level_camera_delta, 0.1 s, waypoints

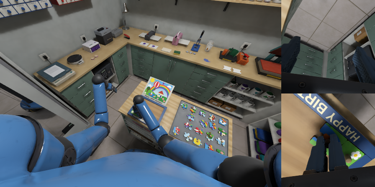R -15 783 355, 0 100 0, -93 0 -35, 10. L -270 653 515, 4 94 34, -99 0 12, 94. Base. Camera 822, 0 80 59, 100 0 0

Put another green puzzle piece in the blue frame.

R500500500500501499520 L500500500 B500500500
